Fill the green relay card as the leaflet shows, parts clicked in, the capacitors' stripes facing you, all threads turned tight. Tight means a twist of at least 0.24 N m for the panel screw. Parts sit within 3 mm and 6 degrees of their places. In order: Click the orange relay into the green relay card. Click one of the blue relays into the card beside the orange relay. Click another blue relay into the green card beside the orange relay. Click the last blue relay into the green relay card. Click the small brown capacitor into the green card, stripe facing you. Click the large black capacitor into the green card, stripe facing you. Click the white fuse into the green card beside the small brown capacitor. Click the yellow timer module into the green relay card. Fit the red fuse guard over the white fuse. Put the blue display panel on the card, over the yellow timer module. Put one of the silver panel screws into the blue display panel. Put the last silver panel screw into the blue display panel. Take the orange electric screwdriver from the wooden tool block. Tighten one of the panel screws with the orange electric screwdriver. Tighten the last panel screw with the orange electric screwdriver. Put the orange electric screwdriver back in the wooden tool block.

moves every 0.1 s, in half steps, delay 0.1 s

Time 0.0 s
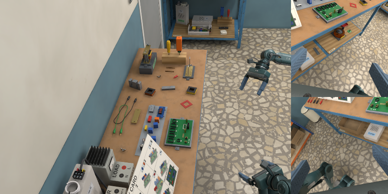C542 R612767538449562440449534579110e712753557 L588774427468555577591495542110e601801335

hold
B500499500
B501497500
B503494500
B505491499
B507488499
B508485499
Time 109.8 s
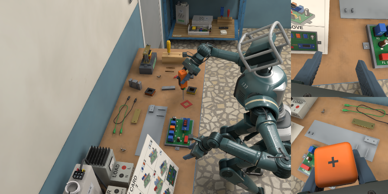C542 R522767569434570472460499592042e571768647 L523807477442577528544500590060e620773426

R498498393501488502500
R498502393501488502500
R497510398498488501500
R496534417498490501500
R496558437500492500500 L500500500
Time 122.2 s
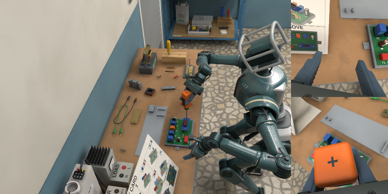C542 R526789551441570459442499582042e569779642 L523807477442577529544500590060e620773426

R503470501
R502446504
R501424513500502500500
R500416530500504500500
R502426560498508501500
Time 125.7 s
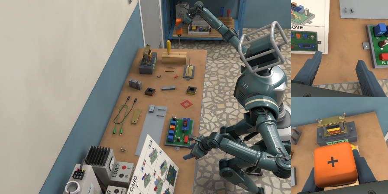C542 R529763719430571510515500599042e620772690 L523807477442577529544500590060e620773426

R499582512502502499500
R500568500
R501550497
R501534497
R501522497
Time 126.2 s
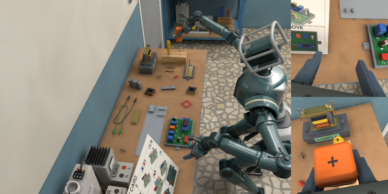C542 R528782724431571513517499599042e628779692 L523807477442577529544500590060e620773426

R502520499
R502520499
R500512500
hold
hold
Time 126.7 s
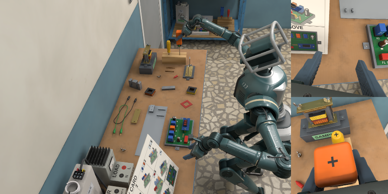C542 R528788724430570512517500599042e631780692 L523807477442577529544500590060e620773426

R500518500
R500536500
R498554501
R496574502
R499548503
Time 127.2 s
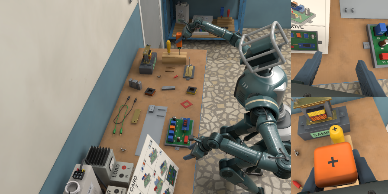C542 R528796724430571512517500599042e633781692 L523807477442577529544500590060e620773426

R502524499503500501524
R500516500
hold
hold
hold
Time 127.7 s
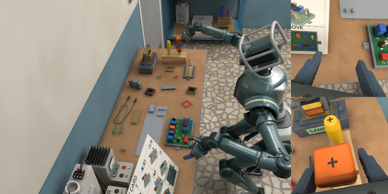C542 R528801724430571513517499599066e635782693 L523807477442577529544500590060e620773426

hold
R502498499
R514484498
R531466495
R544446491
R550432489500500500509
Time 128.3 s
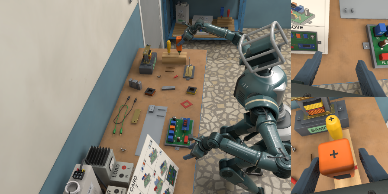C542 R533796723430571513517499599066e638781693 L523807477442577529544500590060e620773426

R548422490
R542422492497500499514
R531436495
R520454496500500500500
R510478498
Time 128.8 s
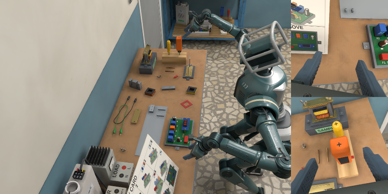C542 R543777721430571512517500599080e644776693 L523807477442577529544500590060e620773426

hold
hold
hold
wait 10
R500498500
hold
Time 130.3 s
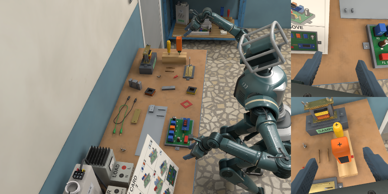C542 R544775721430571512517500599080e644776693 L523807477442577529544500590060e620773426

done
